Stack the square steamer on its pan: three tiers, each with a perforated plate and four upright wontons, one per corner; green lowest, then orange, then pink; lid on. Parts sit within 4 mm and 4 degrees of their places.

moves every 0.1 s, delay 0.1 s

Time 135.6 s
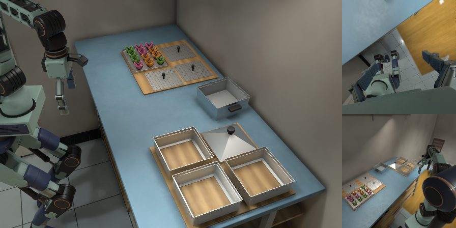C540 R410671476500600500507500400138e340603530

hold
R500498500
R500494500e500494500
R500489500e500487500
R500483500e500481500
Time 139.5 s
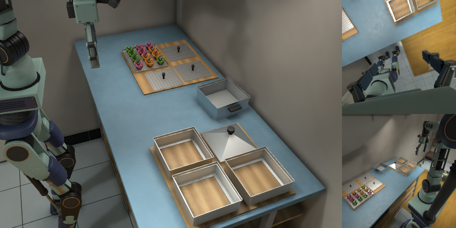C540 R442626475500600500523500403138e364557517

B531473535
B527477529
B521482523
B513488515
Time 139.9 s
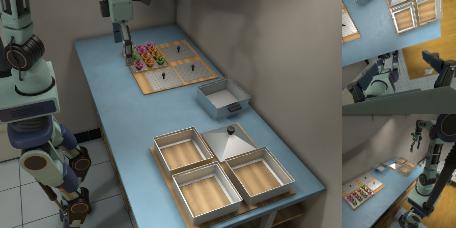C540 R463626478500600500533500406138e381557511

B506495507
hold
hold
hold
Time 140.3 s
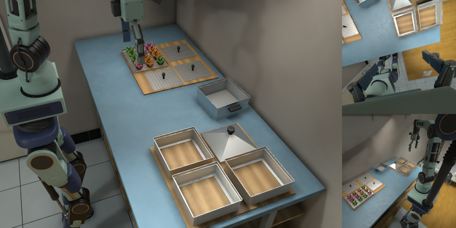C540 R468626479500600500536500407138e386557510

hold
hold
hold
R502506501500500499460
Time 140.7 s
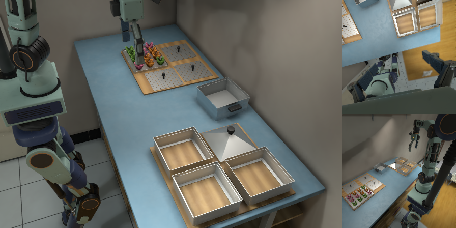C540 R468626480500600500536500407138e385557510

R506514502500500499460
R511526503500500498460
R515538505500499496460
R517543506500499495460
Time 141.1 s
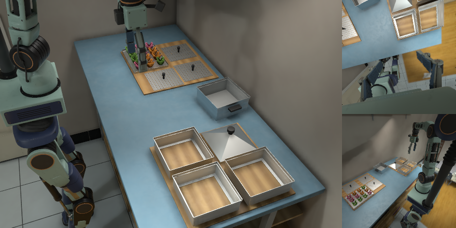C540 R472634480502600500536499407105e387557510

R519546506500500495460
R520547506500500495460
R519546506500499495460
R518546507500499494470
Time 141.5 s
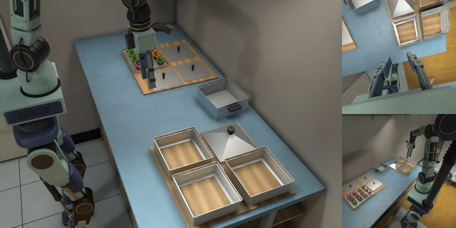C540 R480655483509600500537497407047e392558510

R519546507500500494500
R519547506500500495500
R520547506500500495500
R519548506500499494500
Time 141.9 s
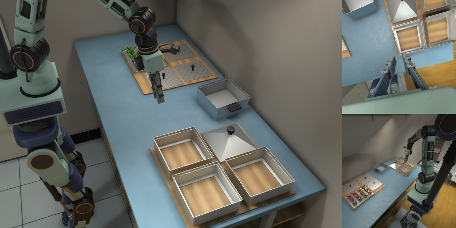C540 R488675485515599500537494407024e402561509

R519546507500499494500
R519546506500500494500
R519546506500500495500
R517544505501500495500
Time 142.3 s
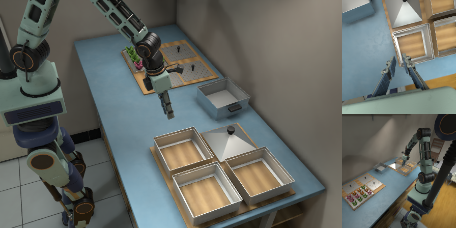C540 R495693488522598500537492407024e415568507

R514541504500500495500
R509531503
R505519502
R502509500
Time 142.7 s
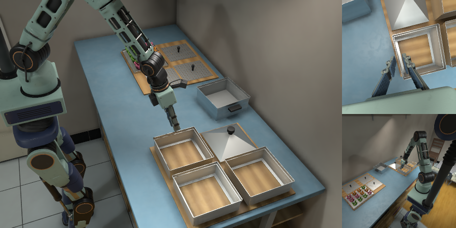C540 R501712490527596500537490408024e427575504

hold
hold
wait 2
R499504499
R499510499501500499500
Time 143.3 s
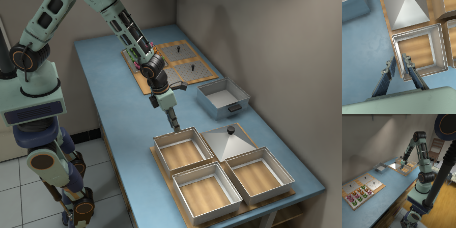C540 R501713490527596500536490407024e428577503

R499518499
R500523499
R500520501
R500515501
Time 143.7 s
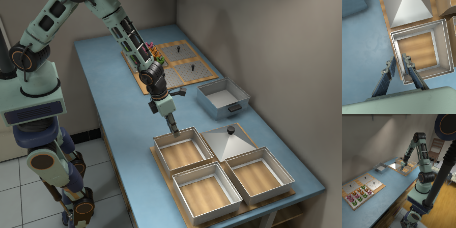C540 R501720489528596501536490407024e432580500

R500510499
R500506499
hold
hold
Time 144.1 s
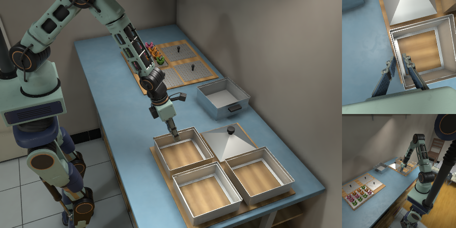C540 R501725489528596501536490407024e434583498

hold
R500500500500500500476
hold
hold
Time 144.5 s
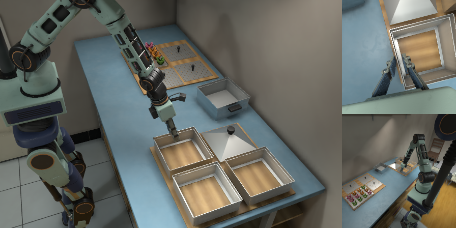C540 R501725489528596501536490407019e434583498

hold
hold
hold
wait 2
R501492500
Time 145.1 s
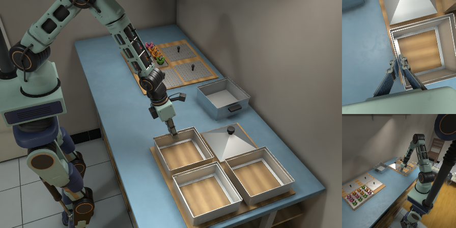C540 R501725489528596501536490407005e434583499

R501482501
R503469504
R505459510
R512459522499499500500
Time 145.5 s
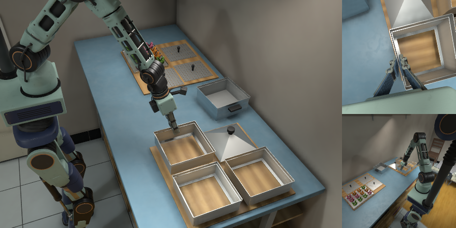C540 R502716490528596502536491407005e431579500

R518464534
R522468540499498500500
R523469542
R523476542499499499500
